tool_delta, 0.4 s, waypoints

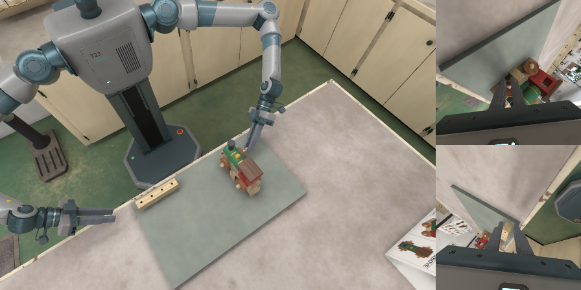R -425 933 200, 75 64 17, -52 41 75, 30. L 105 938 478, -34 57 -74, 46 -59 -67, 14. Base. Camera 1008, -2 88 47, 100 3 0

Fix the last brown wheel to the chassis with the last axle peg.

R500500500500500500500 L501499502500500500486 B500500500
